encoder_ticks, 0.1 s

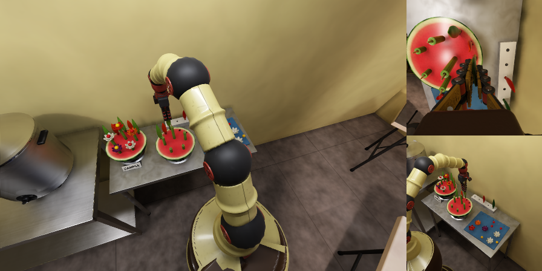R joints 8 32 20 72 0 55 -78, 716 -97 240, 0 0 -100, 94 -34 0, 6. Torso joints 299. Camera 40 146 982, 47 -36 -80, -60 -80 0
2141,2412,2280,2872,2050,2670,1156,6,299

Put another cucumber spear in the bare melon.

2151,2421,2280,2866,2053,2673,1138,0,299
